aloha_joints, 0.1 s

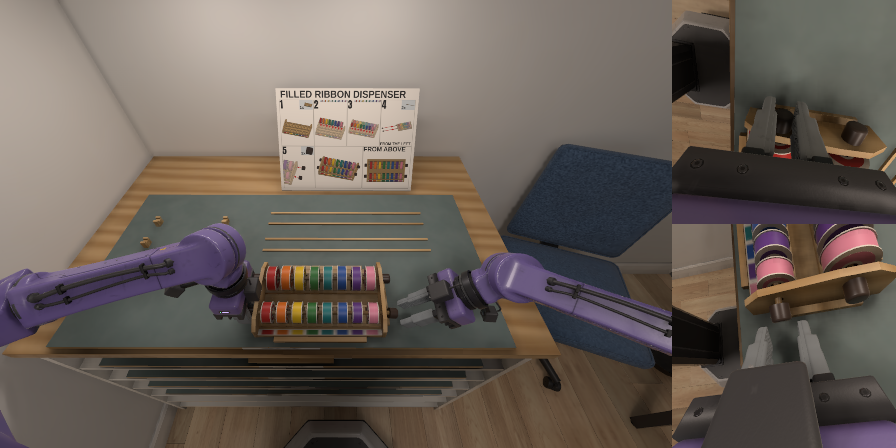R joints 83 81 78 131 -51 -53 -46, 366 -148 45, 0 71 -71, 100 0 0, 31. L joints 78 63 95 133 -63 -110 15, 366 186 51, 0 1 -100, 100 0 0, 21. Torso joints 699. Base. Camera 128 0 593, 66 0 -75, 0 -100 0
[1.362, 1.096, 1.662, 2.328, -1.092, -1.913, 0.269, 0.22, 1.447, 1.420, 1.355, 2.278, -0.882, -0.925, -0.797, 0.33, 0.699, 0.000, 0.000, 0.000]

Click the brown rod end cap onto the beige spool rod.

[1.362, 1.097, 1.663, 2.328, -1.091, -1.911, 0.267, 0.00, 1.448, 1.435, 1.354, 2.274, -0.864, -0.939, -0.814, 0.33, 0.699, 0.000, 0.000, 0.000]
